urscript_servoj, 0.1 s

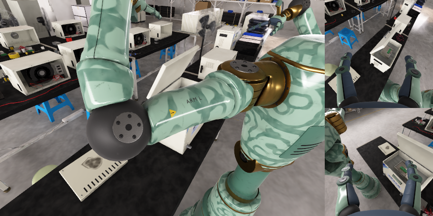R joints 66 46 -24 104 129 -91 58, 327 -108 675, -17 88 -45, 98 17 -3, 83, tips 0 -49 96, 0 49 97. L joints 94 117 -44 119 -57 73 -86, 237 356 732, 82 -28 -51, -25 -96 12, 83, tips 0 50 96, 0 -49 97. Torso joints 623. Camera -249 397 803, 78 -17 -61, -20 -98 3
servoj([1.1446, 0.8035, -0.4272, 1.8087, 2.2494, -1.5953, 1.0074]) # right
rq_move(0) # right
set_thumb([0.000, -0.049, 0.096]) # right
set_index([0.000, 0.049, 0.097]) # right
servoj([1.6407, 2.0393, -0.7692, 2.0844, -0.9930, 1.2709, -1.5068]) # left
rq_move(0) # left
set_thumb([0.000, 0.050, 0.096]) # left
set_index([0.000, -0.049, 0.097]) # left
set_torso([0.623])

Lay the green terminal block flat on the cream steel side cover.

servoj([1.1461, 0.8039, -0.4272, 1.8084, 2.2506, -1.5962, 1.0092]) # right
servoj([1.6401, 2.0387, -0.7671, 2.0838, -0.9923, 1.2729, -1.5052]) # left
